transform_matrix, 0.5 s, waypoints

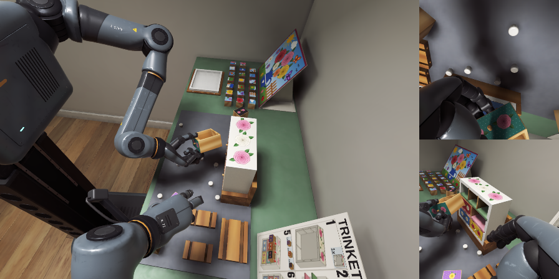R 454 -178 240, -21 37 -91, 87 49 0, 96, tips 17 -11 122, 29 103 124, 6 106 125, -13 40 67. L 492 75 168, 74 67 -5, -31 40 86, 39, tips 17 -18 123, 26 -74 125, 6 -74 125, -14 -42 57. Base. Camera 547 -357 719, -1 64 -77, 100 4 2
right matrix: -0.442 0.872 -0.209 0.454 0.791 0.489 0.369 -0.178 0.424 -0.003 -0.906 0.240; gripper: 0.096; thumb: 0.017 -0.011 0.122; index: 0.029 0.103 0.124; middle: 0.006 0.106 0.125; ring: -0.013 0.040 0.067
left matrix: -0.600 -0.311 0.737 0.492 0.618 0.405 0.674 0.075 -0.508 0.860 -0.051 0.168; gripper: 0.039; thumb: 0.017 -0.018 0.123; index: 0.026 -0.074 0.125; middle: 0.006 -0.074 0.125; ring: -0.014 -0.042 0.057
base: 0.000 0.000 0.000

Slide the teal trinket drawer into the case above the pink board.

right matrix: -0.442 0.872 -0.209 0.454 0.790 0.489 0.369 -0.178 0.424 -0.003 -0.906 0.240; thumb: 0.017 -0.012 0.122; index: 0.028 0.105 0.124
left matrix: -0.287 -0.147 0.946 0.488 0.945 0.119 0.305 0.029 -0.157 0.982 0.105 0.149; gripper: 0.025; thumb: 0.019 -0.040 0.119; index: 0.025 -0.062 0.123; middle: 0.006 -0.063 0.121; ring: -0.013 -0.042 0.057
